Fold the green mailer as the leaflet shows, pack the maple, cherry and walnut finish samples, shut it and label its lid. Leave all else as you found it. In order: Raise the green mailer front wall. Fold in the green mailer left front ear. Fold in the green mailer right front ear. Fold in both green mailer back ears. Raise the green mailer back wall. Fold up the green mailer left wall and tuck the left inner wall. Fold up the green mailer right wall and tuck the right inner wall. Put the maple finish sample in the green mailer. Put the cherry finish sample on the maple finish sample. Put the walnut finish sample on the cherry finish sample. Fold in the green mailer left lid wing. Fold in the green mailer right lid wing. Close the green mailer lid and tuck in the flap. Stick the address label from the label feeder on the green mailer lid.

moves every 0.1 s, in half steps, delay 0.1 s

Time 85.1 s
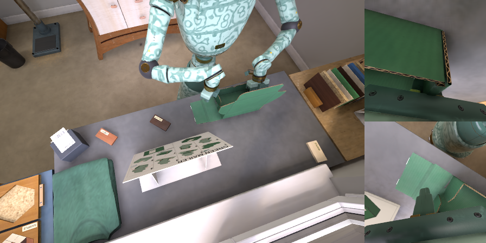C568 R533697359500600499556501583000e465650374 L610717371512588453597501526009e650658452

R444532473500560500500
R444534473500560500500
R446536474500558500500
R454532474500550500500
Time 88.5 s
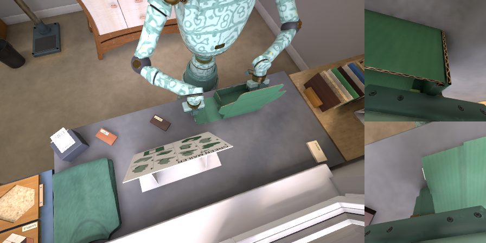C568 R516720350499600500597501526000e454653384 L610717371513588453596500526009e650659452

hold
hold
R512490502e502504505
R512478502
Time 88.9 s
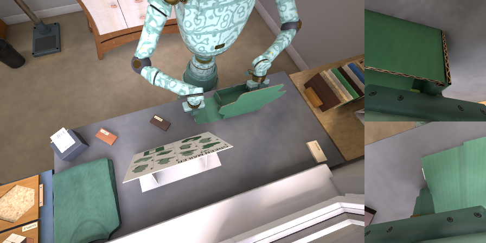C568 R516719350499600500597501526000e454653384 L610717371513588453596500526009e650659452

R515470506
R517466506
R523464506
R529464509
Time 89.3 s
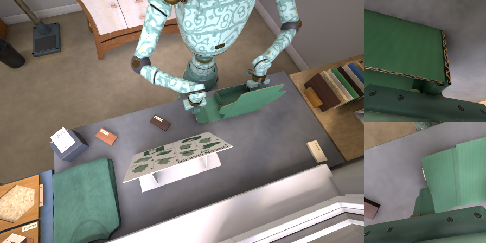C568 R518713350499600500597501526000e454652383 L610717371513588453596500526009e650658452

R536466511
R542474513
R548486514
R548504514
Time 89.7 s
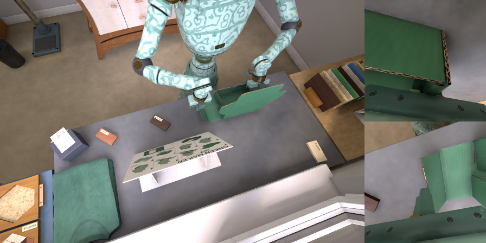C568 R524705352499600499597501526000e457650379 L610717371513588453596500526009e650658452

R534528511
R519544505
R510550502
R506554502
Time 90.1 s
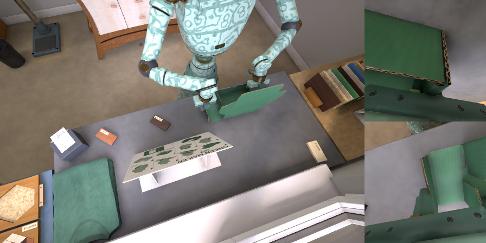C568 R530710353500600500596500526000e462654379 L610717371512588453596500526009e650658452

R506554500 L501512496
R510530502
R512514502
R514504503
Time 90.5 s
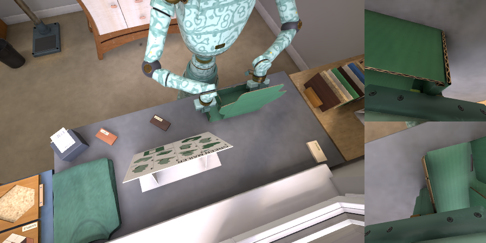C568 R531719354500600500597500526000e465657382 L610717371513588453597500526009e650658452

hold
hold
hold
hold
R508490501
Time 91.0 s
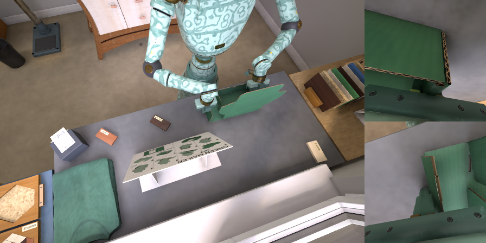C568 R532719354500600500596500526000e466658382 L610717371513588453597500526009e650658452

R512478502
R514470503
R515468506501500498500
R521466508503500491500
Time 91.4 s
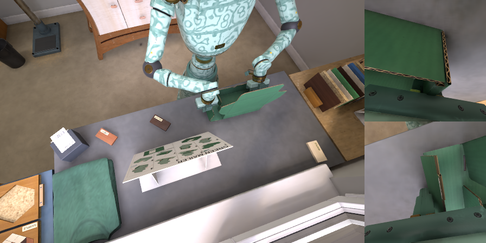C568 R533716354500600500597500526000e467657380 L610717371513588453596500526009e650658452

R525466507505500481500
R533470510508500467500
R539474510512500455500e471512528
R548480514515500448500
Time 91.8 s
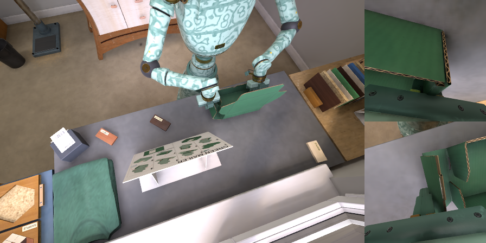C568 R537708355513599503596486526000e463655380 L610717371513588453596500526009e650658452

R551488512513500447500
R547492511510500455500
R541498509507500469500
R528500506504500482500
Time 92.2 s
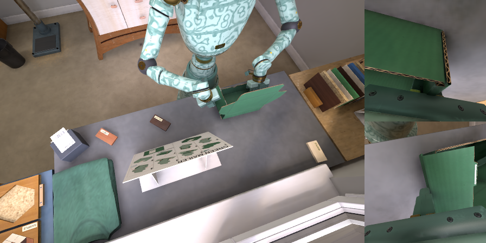C568 R548705358548587513584451523000e459660388 L610717371513588453596500526009e650658452

hold
hold
hold
R481510495502500494500
